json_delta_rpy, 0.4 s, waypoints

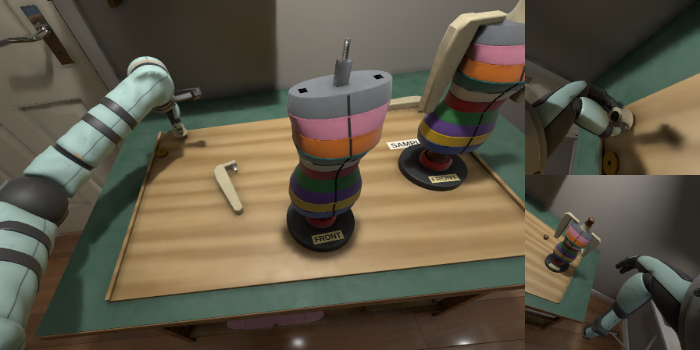R 422 -372 407, 17 2 -98, 98 8 17, 81, tips 13 -20 98, 18 98 99, 3 99 100. L 678 449 50, 0 0 -100, -73 -69 0, 24, tips 13 -19 104, 17 -55 105, 3 -56 105. Base. Head 18 31. Camera 245 28 442, 60 27 -75, 29 -95 -10

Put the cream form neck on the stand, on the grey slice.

{"right": {"position": {"x": -0.1, "y": -0.5, "z": -0.2}, "rotation": {"roll": 0.1, "pitch": 0.0, "yaw": 0.0}, "thumb": {"thumb_x": 0.0, "thumb_y": -0.1, "thumb_z": 0.0}, "index": {"index_x": -0.1, "index_y": 0.2, "index_z": -0.3}, "middle": {"middle_x": 0.0, "middle_y": 0.0, "middle_z": -0.1}}, "left": {"position": {"x": -6.4, "y": -84.0, "z": 82.5}, "rotation": {"roll": 0.1, "pitch": 0.0, "yaw": -14.9}, "grip": 0.12, "thumb": {"thumb_x": 1.0, "thumb_y": -12.0, "thumb_z": -2.0}, "index": {"index_x": -0.4, "index_y": 7.8, "index_z": -2.0}, "middle": {"middle_x": 0.4, "middle_y": 3.9, "middle_z": -1.4}}, "base": {"forward": 0.0, "left": 0.1, "turn_left": 0.0}, "head": {"pan": -0.1, "tilt": 0.0}}
